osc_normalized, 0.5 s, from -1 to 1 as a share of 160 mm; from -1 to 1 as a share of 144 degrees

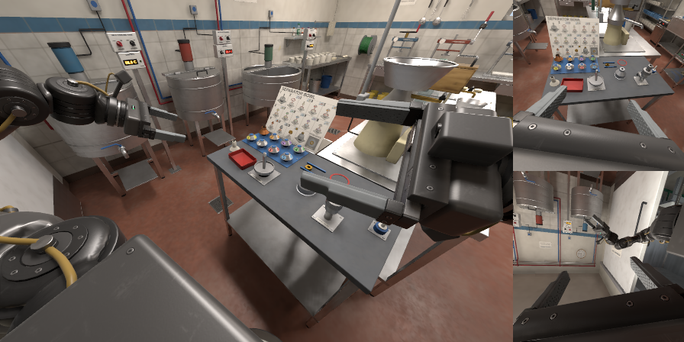R 318 70 466, 0 100 -7, -94 -2 -35, 110. L 382 499 343, 79 -37 -50, -48 -87 -12, 110. Base. Camera 122 47 570, 64 42 -65, 55 -84 0

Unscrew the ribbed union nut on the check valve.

[0.001, -0.002, -0.002, 0.000, 0.000, 0.000, -1.00, 0.010, -0.011, -0.002, 0.000, 0.000, 0.000, -1.00, 0.100, 0.004, 0.031]
